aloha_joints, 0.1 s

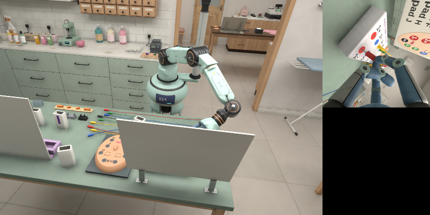R joints -32 60 57 -64 76 123, 648 174 111, 42 -72 -55, 23 -50 83, 12, tips 0 29 101, 6 2 143, -7 3 143. Torso joints 284. Base. Camera 1378 95 755, -84 -8 -54, -12 99 4
[-0.560, 1.050, 0.991, -1.115, 1.321, 2.154, 0.09, 0.000, 0.029, 0.101, 0.006, 0.002, 0.143, -0.007, 0.003, 0.143, 0.284, 0.000, 0.000, 0.000]

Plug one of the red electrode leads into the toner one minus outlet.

[-0.551, 1.043, 1.023, -1.125, 1.302, 2.175, 0.00, 0.000, 0.029, 0.102, -0.002, 0.001, 0.138, 0.001, 0.002, 0.139, 0.284, 0.000, 0.000, 0.000]
